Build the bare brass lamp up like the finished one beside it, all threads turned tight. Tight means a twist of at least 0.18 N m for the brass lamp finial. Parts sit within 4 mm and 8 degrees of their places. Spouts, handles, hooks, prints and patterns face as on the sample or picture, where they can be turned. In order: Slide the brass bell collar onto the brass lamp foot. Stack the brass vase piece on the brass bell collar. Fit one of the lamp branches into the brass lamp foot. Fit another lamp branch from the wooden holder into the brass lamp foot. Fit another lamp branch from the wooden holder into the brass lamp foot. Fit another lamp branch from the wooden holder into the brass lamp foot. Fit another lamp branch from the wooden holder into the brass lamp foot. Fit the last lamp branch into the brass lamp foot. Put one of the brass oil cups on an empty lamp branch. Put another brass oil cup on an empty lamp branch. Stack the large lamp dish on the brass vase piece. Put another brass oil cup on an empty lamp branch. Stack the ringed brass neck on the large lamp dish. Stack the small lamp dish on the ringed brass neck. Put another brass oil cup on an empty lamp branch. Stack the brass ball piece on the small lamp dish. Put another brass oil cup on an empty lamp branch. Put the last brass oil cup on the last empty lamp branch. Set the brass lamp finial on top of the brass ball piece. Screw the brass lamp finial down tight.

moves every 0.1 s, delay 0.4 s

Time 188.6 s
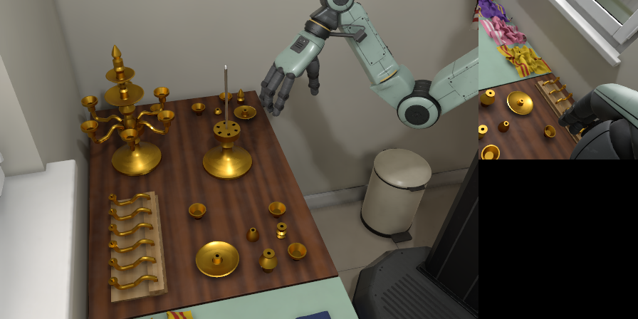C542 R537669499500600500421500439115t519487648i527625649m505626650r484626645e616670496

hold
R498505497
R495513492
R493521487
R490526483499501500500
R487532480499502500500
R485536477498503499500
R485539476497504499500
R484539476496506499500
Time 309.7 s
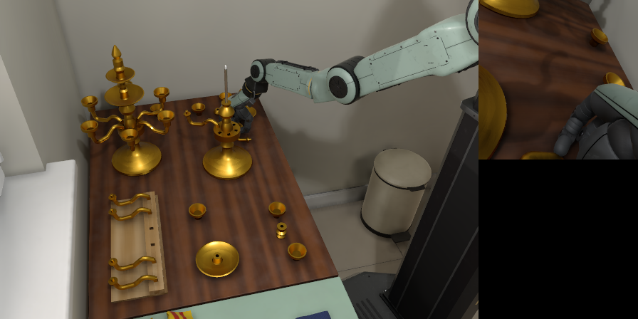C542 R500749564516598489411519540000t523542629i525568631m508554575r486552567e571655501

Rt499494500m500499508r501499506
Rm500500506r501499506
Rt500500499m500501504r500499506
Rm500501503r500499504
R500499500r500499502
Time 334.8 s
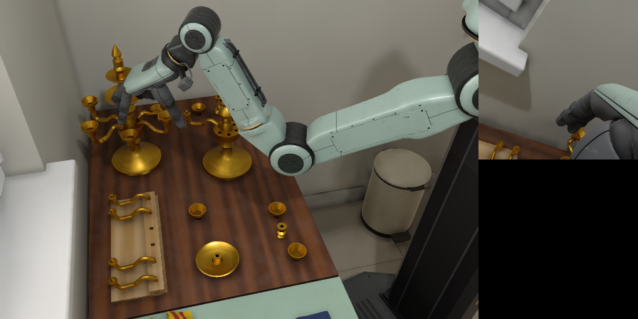C542 R452663467499600508401498513115t520487648i531623650m508626650r487548579e533676456

R500519500e500519500
R500518500e499518500
R500519500e499519500
R500521500e500521500
R500521500e500521500
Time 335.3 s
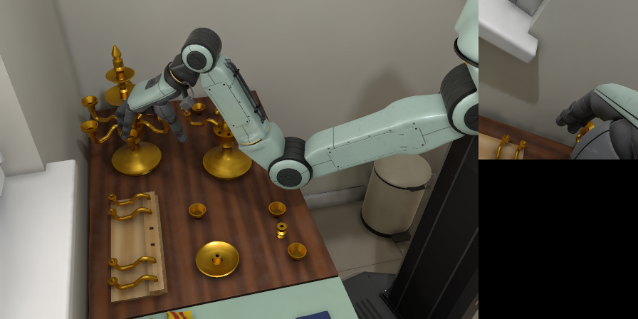C542 R452674467499600508401498513115t520487648i531623650m508626650r487548579e533687456

R500520500e500520500
R500519500e500520500
R500520500e500520500
R500521500e500521500
R500521500e500521500
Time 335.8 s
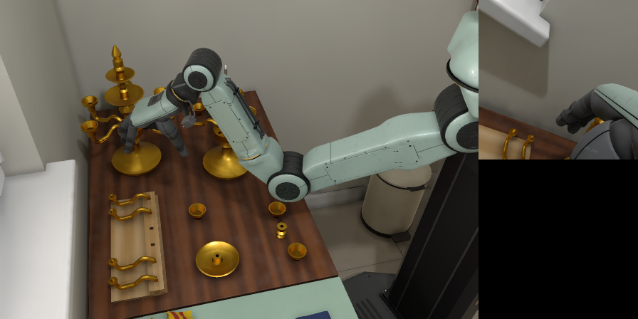C542 R452685467499600508401498513115t520487648i531623650m508626650r487548579e532698456

R501518500e499519500
R501514500e498516500
R500510500e498512500
R500506500e499507500
hold
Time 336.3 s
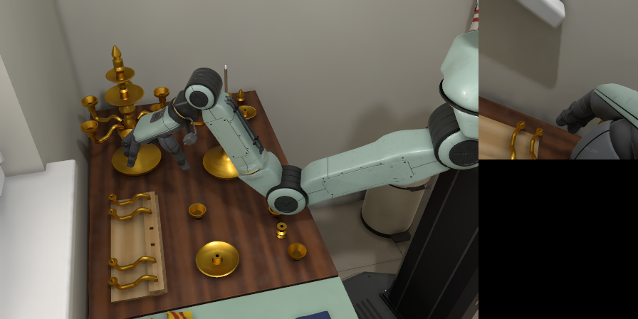C542 R452696467500600508401498513115t520487648i531623650m508626650r487548579e532710456

hold
hold
hold
R495508490t500501500i500499500m500498500
R489516479500501500500t500505501i500495500m500495500
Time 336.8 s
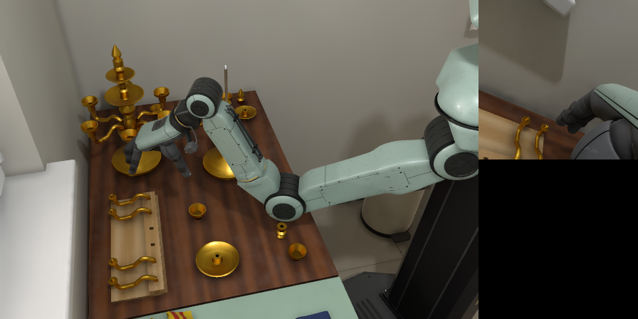C542 R452700467499600508401498513115t520487648i531623650m508626650r487548579e532713456

R484520471501503501500t500508501i500493500m500492500
R481521468502506502500t499510501i500493499m500490500
R478522465502509503500t499510500m500489500
R476521464503512504500t500510500i500495499m500489500
R477520467504514504500t500511500i500493500m500489500
R480517471504516503500t500511500i500491500m500489500
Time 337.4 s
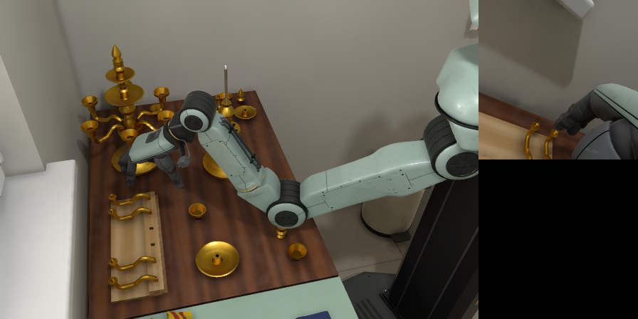C542 R447707457499600509401498516104t520494649i530615652m508619650r487548579e533716447

R484514476503517503500t500511500i500490500m500489500
R487513479503517503500t500510500i500490500m500489500
R490511482503517502500t500509500i500490500m500489500
R491511484502517501500t500509500i500490500m500489500
R493510486501517501500t500509500i500489500m500490500
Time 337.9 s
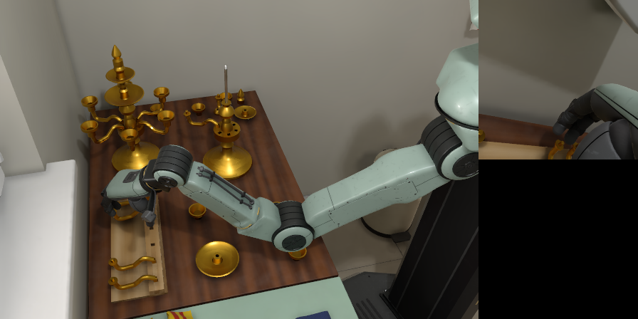C542 R435718440498599515409491541072t519511649i530603650m508601650r487548579e533715431

R496510488500517501500t500509500i500489500m500490500
R498509490499517500500t500510500m500494500
R500508491499517500500t500509500i500494500m500495500
R501508493498517500500t500504500i500495500
R502508494497517500500t500500499i500497499
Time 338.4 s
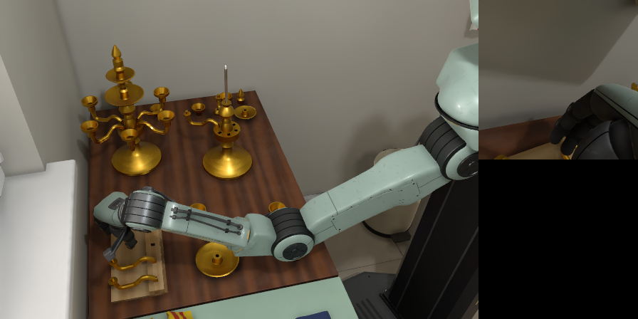C542 R430724431501598519428488568041t519525649i530587650m508584650r487548579e530706421

R503507495496516501500t500504499i500496499m500497499r500501499
R504506496495515501500t500502500i500499500m500499500r500500501
R504505498494514501500r500500501
R505505499494512501500
R504506500496509501500
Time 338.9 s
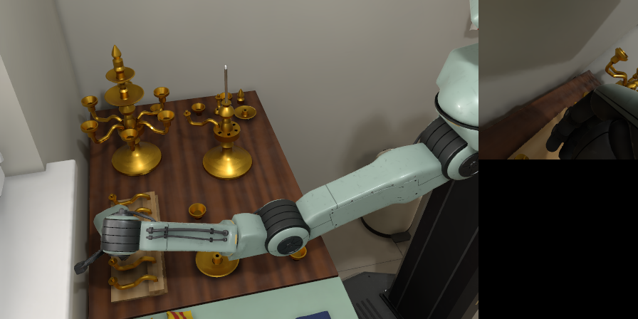C542 R431729426507599514455491589025t520533648i530577650m508578650r487548579e525692417

R503505500497506501500
R502503500498504501500
R501502501
R500501501499500500500
R500500500
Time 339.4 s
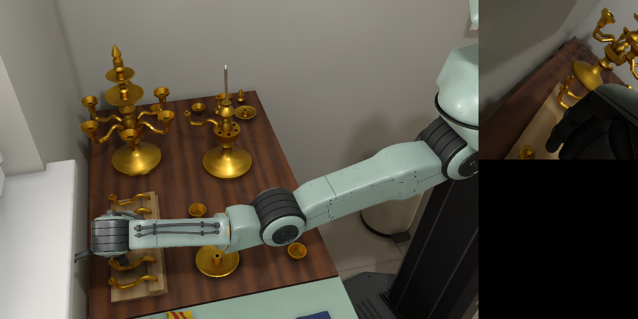C542 R433732425507600503476498597022t520535649i530577650m508577650r487548580e523687418

hold
hold
R501505500
R501510500
R500515500
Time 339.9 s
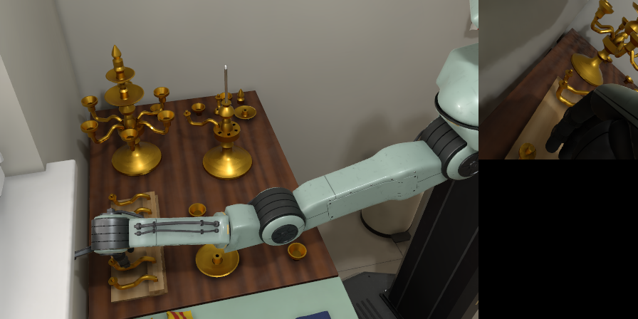C542 R434733425506600501478500598022t520535649i530577650m508577650r487548580e523687418

R500518500
R500517500
R500513500
R500508500
R500505500
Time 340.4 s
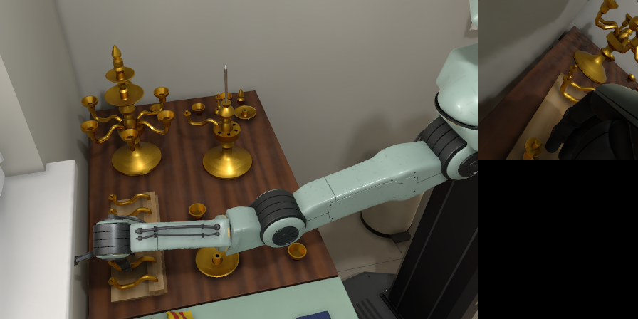C542 R434739425506600501478500598022t520535649i530577650m508577650r487548580e524690418

hold
hold
R500500500
hold
Rt500502500i500497500m500498500
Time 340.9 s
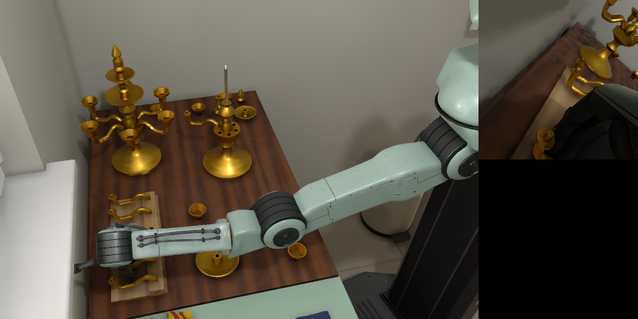C542 R434744425506600501478500598022t520535649i530577650m508577650r487548580e524690419

Rt500505500i500494500m500495500
Rm500495500
Rt500505500i500494500m500494500
Rt500505500i500494500m500494500
Ri500494500m500494500
Rt500501499i500498499m500499499
Rt501510496i499494497m500496497r500500498
Rt502520493i498490496m500492495r500500496
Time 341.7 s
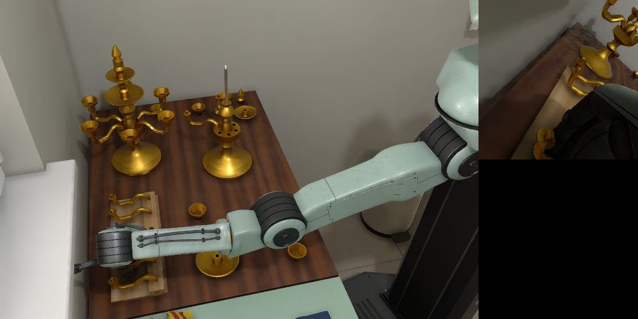C542 R434744425506600501478500598010t520540649i530570650m508570650r487548580e524690419

Rt503527490i498487495m499489494
Rm499489495r500500496
Rt502525491r500500497
Ri497487495r500500497
Rr500501497
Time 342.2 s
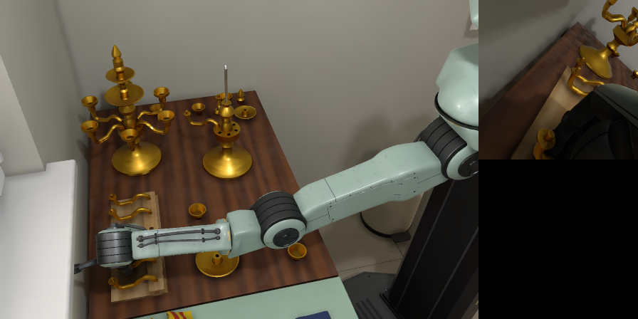C542 R434744425506600501478500598007t520542648i531568650m508568649r487548577e524690419

hold
Rr500501497
hold
Rt503524491r500501497
hold
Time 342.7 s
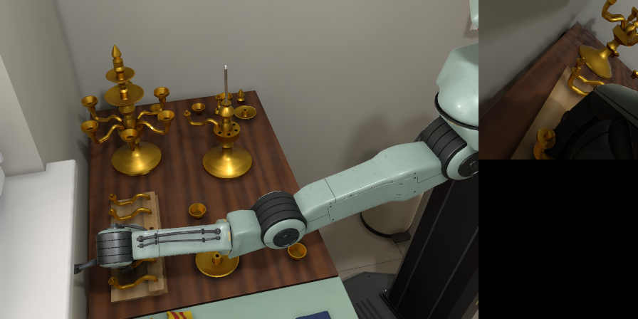C542 R434744425506600501478500598006t520543648i531568650m508568649r487549572e524690419

hold
R500497500500500502500r500502499
R501495500500500504500
R501494500
R500494500
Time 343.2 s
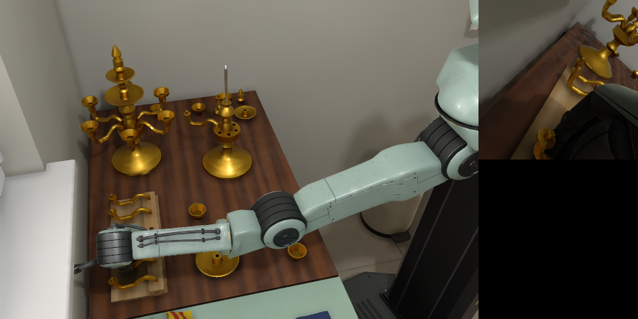C542 R434744425506600501478500598006t520543648i531568650m508568649r487550568e524690419

R500492501
R500491501
R500489500
R500488501
R501487506500497500500
